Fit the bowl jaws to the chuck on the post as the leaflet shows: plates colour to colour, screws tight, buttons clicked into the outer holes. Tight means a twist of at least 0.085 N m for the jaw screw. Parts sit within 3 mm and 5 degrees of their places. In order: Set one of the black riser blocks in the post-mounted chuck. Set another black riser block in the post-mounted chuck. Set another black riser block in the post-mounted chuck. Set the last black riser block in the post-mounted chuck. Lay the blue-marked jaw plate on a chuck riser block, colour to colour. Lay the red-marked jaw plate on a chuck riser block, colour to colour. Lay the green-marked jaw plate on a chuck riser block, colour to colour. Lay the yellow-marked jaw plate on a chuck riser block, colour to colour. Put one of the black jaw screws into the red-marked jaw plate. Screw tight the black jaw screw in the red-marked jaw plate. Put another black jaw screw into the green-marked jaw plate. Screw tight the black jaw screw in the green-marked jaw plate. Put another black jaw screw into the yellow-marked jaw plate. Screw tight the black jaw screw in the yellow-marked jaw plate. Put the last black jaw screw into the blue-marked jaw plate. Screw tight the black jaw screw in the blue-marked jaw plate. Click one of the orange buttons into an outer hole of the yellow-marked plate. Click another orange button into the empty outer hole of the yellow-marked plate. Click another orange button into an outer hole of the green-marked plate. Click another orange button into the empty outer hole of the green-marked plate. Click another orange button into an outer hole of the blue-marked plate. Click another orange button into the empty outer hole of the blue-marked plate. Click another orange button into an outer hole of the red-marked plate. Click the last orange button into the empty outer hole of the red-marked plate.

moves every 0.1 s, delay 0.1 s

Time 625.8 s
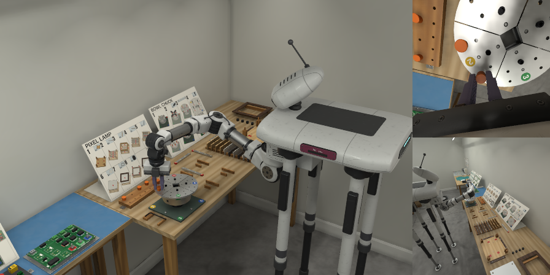C527 R443774665499600500600501491019e505724729

R499515500
R500513500
R500511500
R500506500e499506502
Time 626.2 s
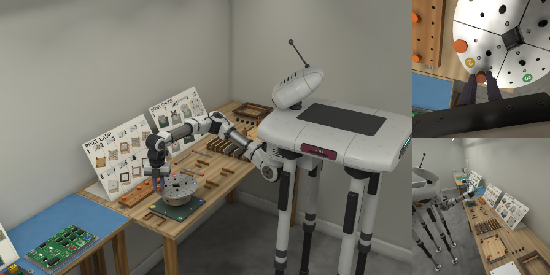C527 R443775665499600500600501491019e505724729

R500501500
R500500500
R500499499
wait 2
R500499500500500500511
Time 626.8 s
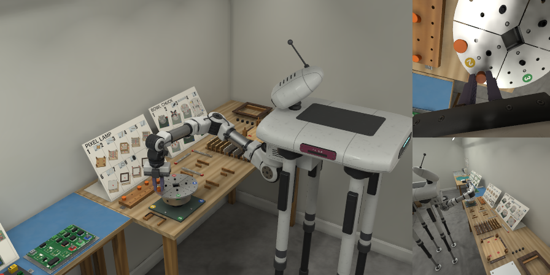C527 R443775665500600500600500491019e505725729

hold
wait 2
R500500500
hold
R500495500
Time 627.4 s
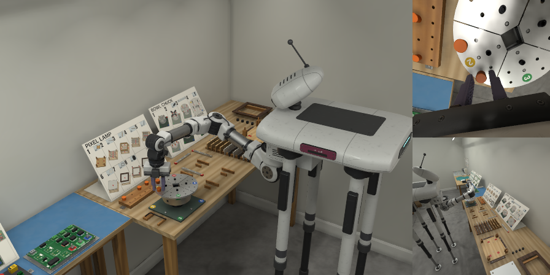C527 R443774665500600500600500491030e505725729

R500486500
R497480501
R491481503500499500500
R483487507500498500500
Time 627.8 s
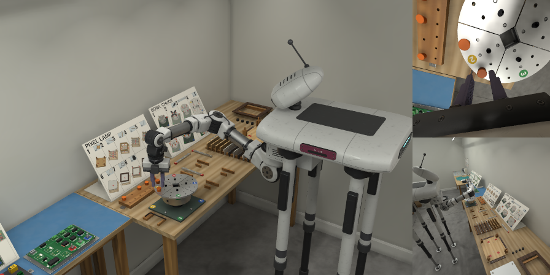C527 R441768665500600500600500491030e505722727

R474494511500498500500
R464499516500497500500
R456501519500496500500
R451501520500495500500
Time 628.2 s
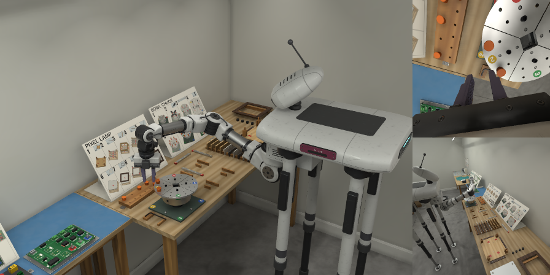C527 R427766671500600500600500495030e500724722

R449501521500495500500
R451503520500495500500
R455506519500495501500
R462513516501496501500
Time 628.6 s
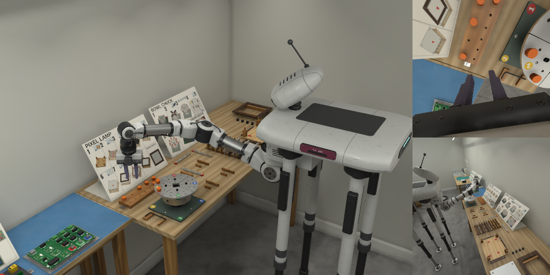C527 R407767679500600499600500503030e490728707

R471521512
R481529507501498501500
R489535504
R495533502
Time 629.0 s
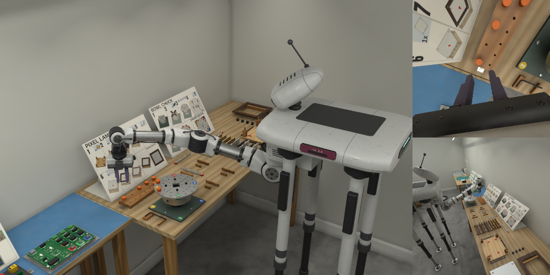C527 R398777683500600500600500506030e486735699

R498526501
R500516500
R500507500
hold
